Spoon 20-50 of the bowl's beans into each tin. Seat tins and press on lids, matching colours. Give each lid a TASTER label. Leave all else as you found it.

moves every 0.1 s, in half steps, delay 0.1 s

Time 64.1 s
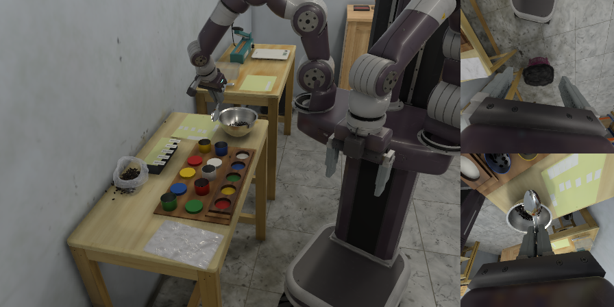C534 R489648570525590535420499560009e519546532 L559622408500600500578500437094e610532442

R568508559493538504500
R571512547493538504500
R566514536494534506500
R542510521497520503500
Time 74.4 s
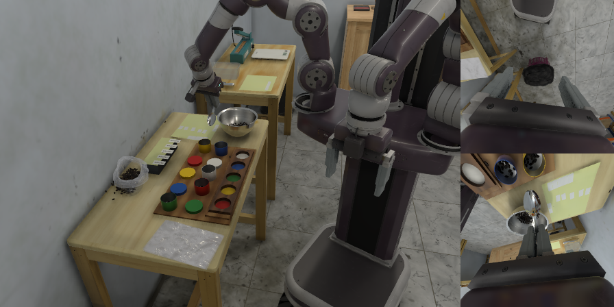C534 R484648563521589540413498550009e518546529 L559622408500600500578500437094e610532442

R560502567492540502500
R568508559492540502500
R571512547493538504500
R565514534494532506500
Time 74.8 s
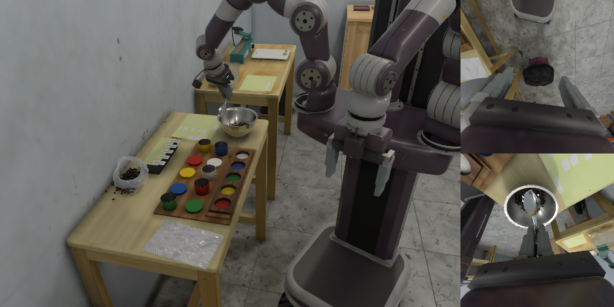C534 R496649575529591529429500570009e523546538 L560622408500600500578500437094e610532442

R541508519497520503500
R517502507
R502500501500502500500
hold
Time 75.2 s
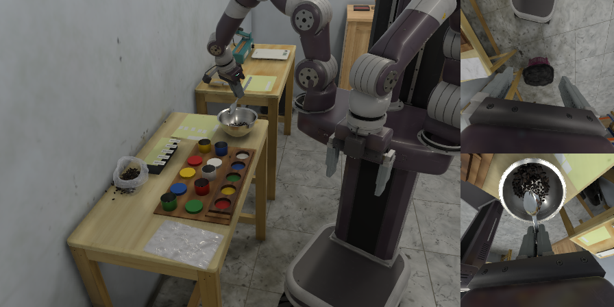C534 R503651579530593523438500578009e525546541 L560622408500600500578500437094e610532442

hold
hold
R518510511503500497500
R533524525508500491500
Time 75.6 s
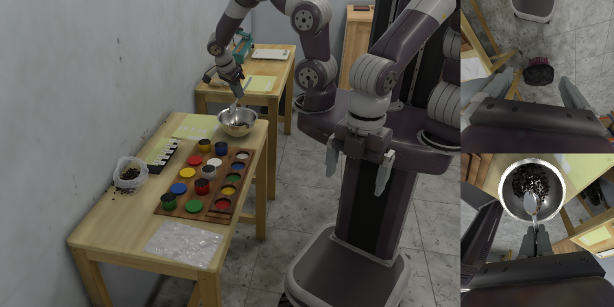C534 R504652580531592524438500579009e525547542 L560622408500600500578500437094e610532442

R542534533511500488500
R545538537512498486500
R536538529516498483500
R522536518519498480500
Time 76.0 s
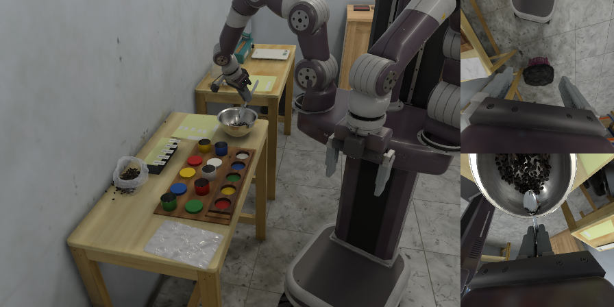C534 R512661587540586532438500578009e521553546 L560622408500600500578500437094e610532442

R505538503518500478500
R491538492515500481500
R486534490504498499500
R488530489490498516500
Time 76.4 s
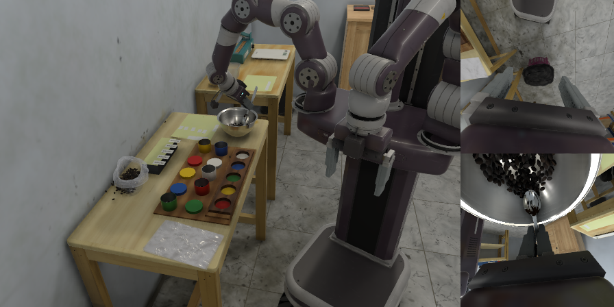C534 R511670587548579538437500578009e512563547 L559623408500600500578500437094e610532442

R490522486482500524500
R487516485479500525500
R485514486477500528500
R486514488477500528500
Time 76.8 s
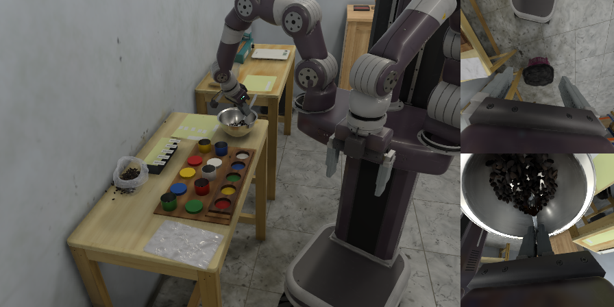C534 R508674584534590527437500578009e517560549 L560622408500600500578500437094e610532442

R486514488479500527500
R483510486480500525500
R486504488482500522500
R491498490482500522500
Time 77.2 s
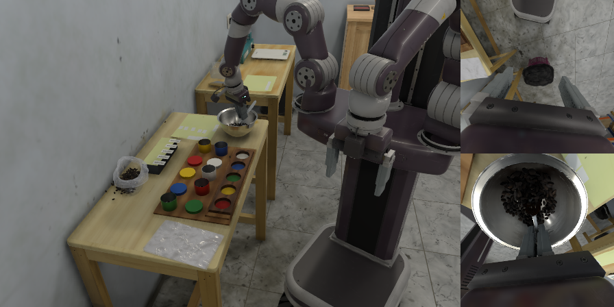C534 R504676581514598511437500578009e520558553 L560622408500600500578500437094e610532442

R493494490480500525500
R493490492479500525500
R494488494480500525500
R496490495482500522500
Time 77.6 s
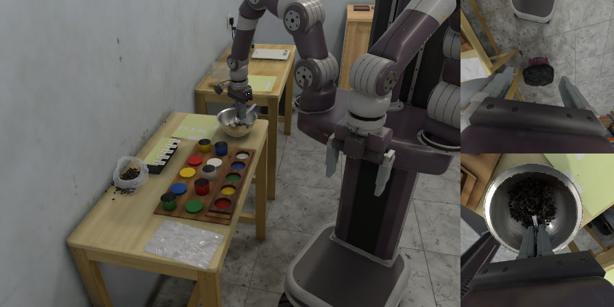C534 R503675580498600498438500578009e526555557 L560622408500600500578500437094e610532442

R497488497482500522500
R497482497481500527500
R498482499482500524500
R500484500484500522500
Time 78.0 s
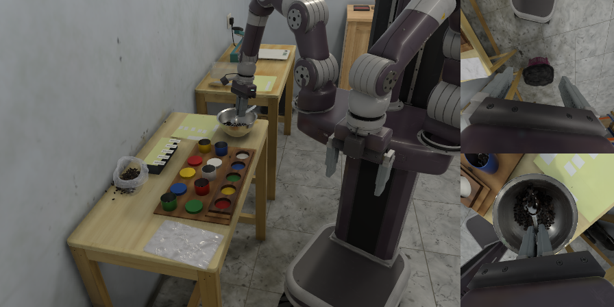C534 R503672579481597485438500578009e533555560 L560622408500600500578500437094e610532442

R505480503485498519500
R510476505486498521500
R512476507482500522500
R511478507480500523500
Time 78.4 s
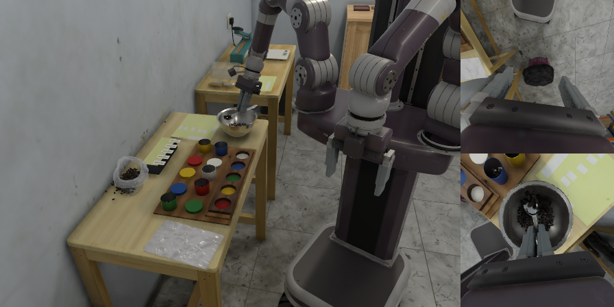C534 R504667581466590473438500578009e540556564 L560622408500600500578500437094e610532442

R504482501482494522500
R500486492484488522500
R494494481493478512500
R489500470501468502500
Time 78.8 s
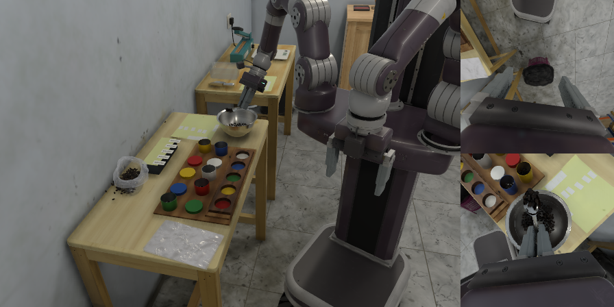C534 R504665579457581460431499572009e542559568 L560622408500600500578500437094e610532442

R485502465505464496500
R483500465505464496500
R483500464506464498500
R482502462506464498500
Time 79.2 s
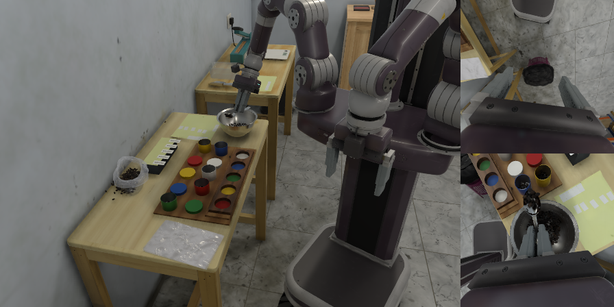C534 R500665572471584453414498550009e535559566 L560622408500600500578500437094e610532442

R481500460506464498500
R481500458505466496500
R481500458505466496500
R480502456506464498500
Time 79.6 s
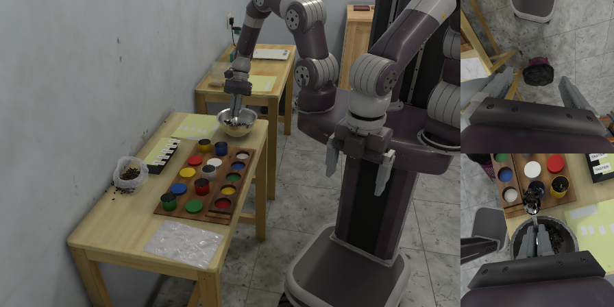C534 R496666563487586451403499525009e528558561 L560622408500600500578500437094e610532442

R480502456506464498500
R481500458506468498500
R487498472504480499500
hold
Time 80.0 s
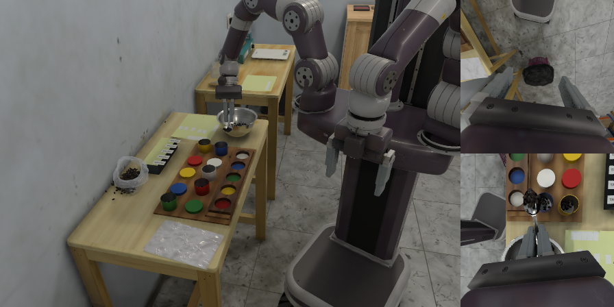C534 R492667555499589454400500503009e521558555 L559622408500600500578500437094e610532442

hold
hold
hold
hold
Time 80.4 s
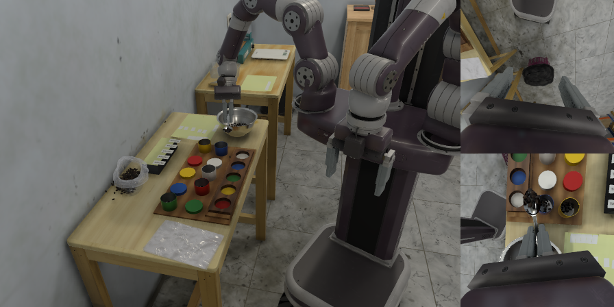C534 R492667555499588453400500502009e521558555 L560622408500600500578500437094e610532442

R488506502515500500500
R475512506529500499500
R472514504535500498500
R476514503535500500500
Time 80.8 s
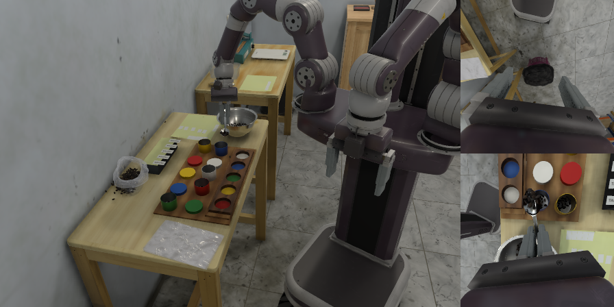C534 R487669555500595469400501503009e519557550 L560622408500600500578500437094e610532442

R485510500535500500500
R495506497535500500500
R498502494537496499500
R500498492535492500500
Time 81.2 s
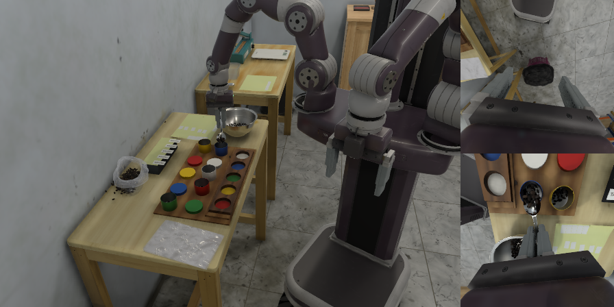C534 R485671555501600496400501501009e517554541 L560622408500600500578500437094e610532442

R499492490536492502500
R497488490536492502500
R497486490534492502500
R498486492534494502500
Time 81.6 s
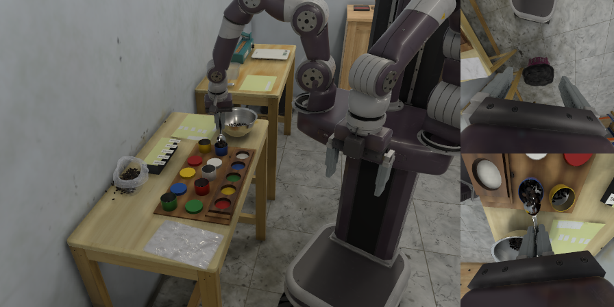C534 R484669553499598522400500495009e518553531 L560622408500600500578500437094e610532442

R497484490536492502500
R498482488535492504500
R500482487535492504500
R500484485535492504500e507516460
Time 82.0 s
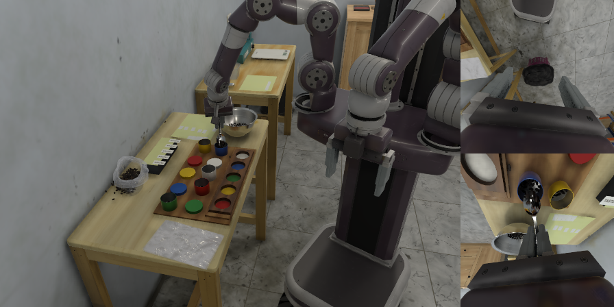C534 R483666550494587549401500487009e523556521 L560622408500600500578500437094e610532442

R499486484535492504500e497516461
R501484483533494505500e501518462
R502476487525494505500e508510472 Le498496501
R502466493516496504500e510492484 Le498496499
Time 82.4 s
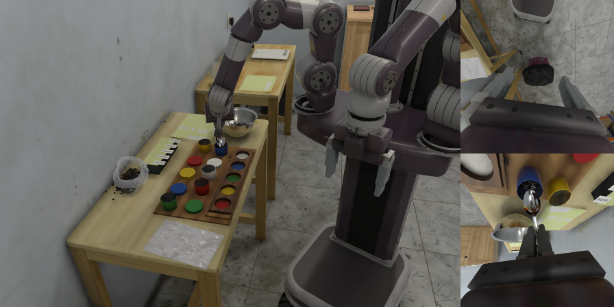C534 R483663546489575565402500483009e524559513 L559622408500600500578500437094e610533442

R504454505502504501500e509468501 Le499500498
R504448520494514500500e513458515 Le500504500
R506458532490524501500e507466523 Le500502500
R507472538489530504500
